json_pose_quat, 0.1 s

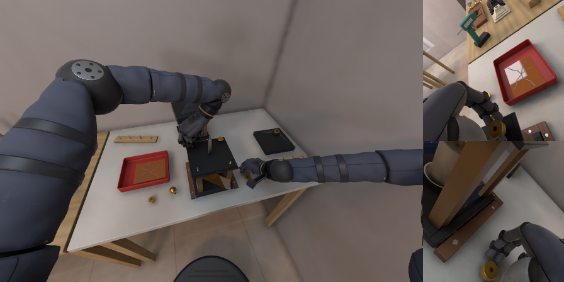R 479 -163 16, 4 -1 -100, 89 46 3, 34, tips 15 22 124, 24 71 125, 6 71 125, -10 40 66, -21 39 59. L 531 78 189, 1 0 -100, 39 -92 0, 18, tips 15 -31 124, 24 -64 125, 6 -64 125, -10 -43 56, -22 -42 51. Base. Head 0 45. Camera 132 0 590, 71 0 -70, 0 -100 0
{"right": {"position": [0.479, -0.163, 0.016], "rotation": [0.020, 0.521, 0.853, 0.007], "gripper": 0.034, "thumb": [0.015, 0.022, 0.124], "index": [0.024, 0.071, 0.125], "middle": [0.006, 0.071, 0.125], "ring": [-0.010, 0.040, 0.066], "little": [-0.021, 0.039, 0.059]}, "left": {"position": [0.531, 0.078, 0.189], "rotation": [0.001, -0.980, -0.201, -0.003], "gripper": 0.018, "thumb": [0.015, -0.031, 0.124], "index": [0.024, -0.064, 0.125], "middle": [0.006, -0.064, 0.125], "ring": [-0.010, -0.043, 0.056], "little": [-0.022, -0.042, 0.051]}, "base": [0.000, 0.000, 0.000], "head": [0.001, 0.782]}

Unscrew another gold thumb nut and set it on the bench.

{"right": {"position": [0.478, -0.164, 0.013], "rotation": [0.020, 0.521, 0.853, 0.008], "gripper": 0.035, "thumb": [0.015, 0.021, 0.125], "index": [0.024, 0.072, 0.125], "middle": [0.006, 0.070, 0.125]}, "left": {"position": [0.532, 0.079, 0.209], "rotation": [-0.003, -0.985, -0.175, -0.002], "gripper": 0.003, "thumb": [0.017, -0.055, 0.115], "index": [0.022, -0.055, 0.122], "middle": [0.006, -0.054, 0.121]}, "head": [0.002, 0.783]}
